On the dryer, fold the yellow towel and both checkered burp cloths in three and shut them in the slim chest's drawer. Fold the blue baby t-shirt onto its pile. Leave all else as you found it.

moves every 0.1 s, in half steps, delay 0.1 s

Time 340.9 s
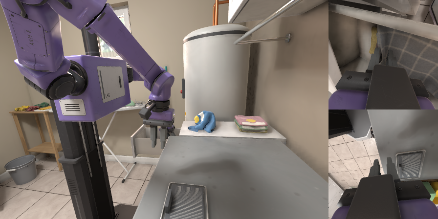C514 R491562367492600502597509477021e447454322 L512618483543590490413544521035e483508545

L505502497500500500504
L502494499499500502500
L500482500501500504500
L499462502502500507500
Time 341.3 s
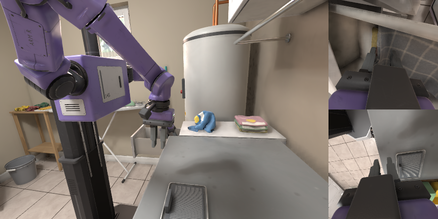C514 R491562367492600502597509477021e447454322 L512618482542590490413544521040e483507545

L496446501503500511500
L493432502505500518500
L485428502507500527500
L476424503509500534500
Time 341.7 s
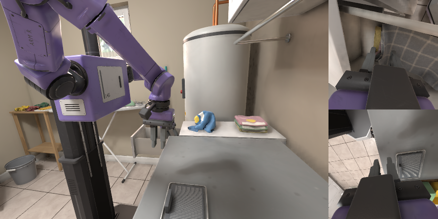C514 R491562367492600502597509477021e447454322 L512610483537593491410538522040e479502549

L467422507509500540500
L460418507511500543500
L456416508509500542500
L452416507509500540500
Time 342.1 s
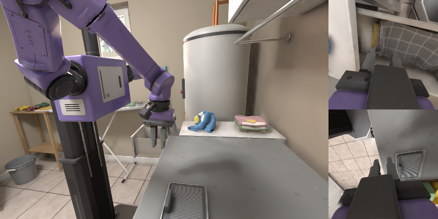C514 R491562367492600502597509477021e447454322 L507597484516599497404517523040e472499553

L452416509508500538500
L449416510508502536500
L449416512509502534500
L455426512508502529500
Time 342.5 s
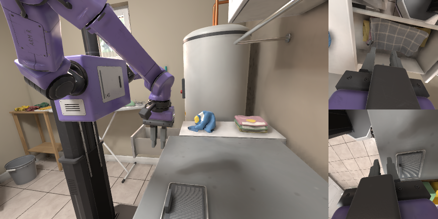C514 R491562367492600502597509477021e447454322 L499585485498600500403498523040e465501556

L462440510507500525500
L475462507e498494501
Le502490499
L495492503503500505500
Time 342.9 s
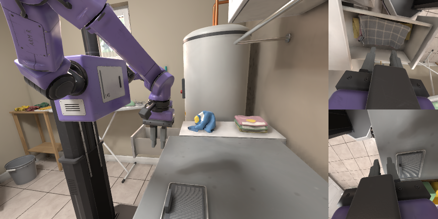C514 R491562367492600502597509477021e448454322 L495577486488599502404488523040e463502556

hold
hold
hold
hold
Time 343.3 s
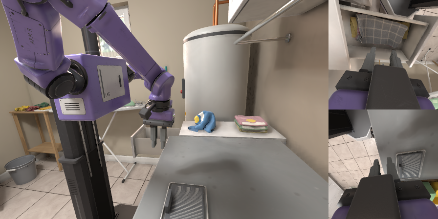C514 R491562367492600502597509477021e448453322 L494577486487599503404486523040e464501556

B494500500
B483500500
L498498501 B469500500
B456500499
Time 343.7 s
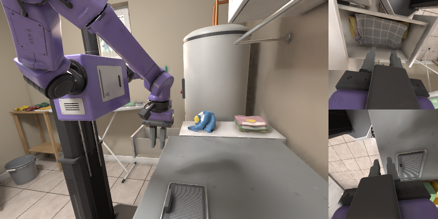C514 R489562368491600502597509477021e442454324 L492577487486599504404486523040e458500558

B446500499
B438500499
B433500499
B430500499
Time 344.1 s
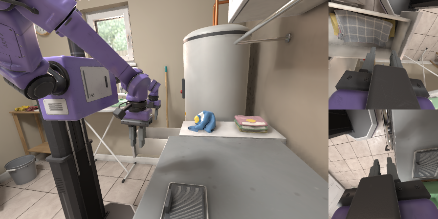C514 R466562373492600502597509477021e419453329 L469577492487599503404486523040e435501563

B430500500
B433500500
B438500500
B446500500
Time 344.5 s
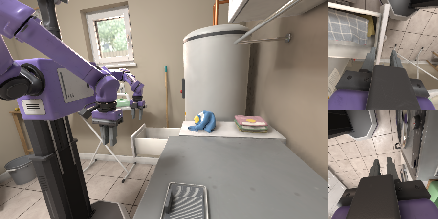C514 R439562379492600502597508477021e393453335 L442577498487599503404486523040e409501568

B456500500
B468500500
B482500500
hold
